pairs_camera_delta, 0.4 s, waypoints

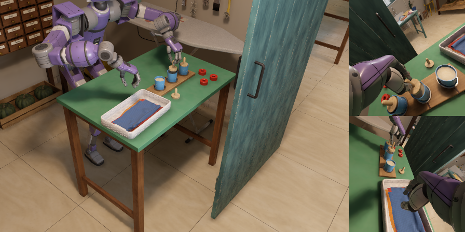R -222 -161 1661, -5 79 61, 96 -13 26, 21, tips 15 29 124, 21 64 125, 4 65 125, -13 65 122. L -5 -305 1884, -4 79 61, -78 -41 47, 6, tips 15 -35 124, 24 -56 125, 7 -55 125, -10 -43 56. Base. Camera 1853, 5 -79 -61

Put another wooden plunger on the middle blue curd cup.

R: position x=+0 y=+0 z=+0 grip=+1 thumb thumb_x=+0 thumb_y=-1 thumb_z=+0 index index_x=+0 index_y=+0 index_z=+0 middle middle_x=+0 middle_y=+0 middle_z=+0 ring ring_x=+0 ring_y=+0 ring_z=+0 | L: position x=-4 y=+3 z=+6 rotation rx=+0.4 ry=-0.2 rz=+0.2 grip=-6 thumb thumb_x=+0 thumb_y=-8 thumb_z=-3 index index_x=-1 index_y=+3 index_z=-1 middle middle_x=+0 middle_y=+3 middle_z=-1 ring ring_x=+0 ring_y=+0 ring_z=+0 | base forward=+0 left=+0 turn_left=+0.0
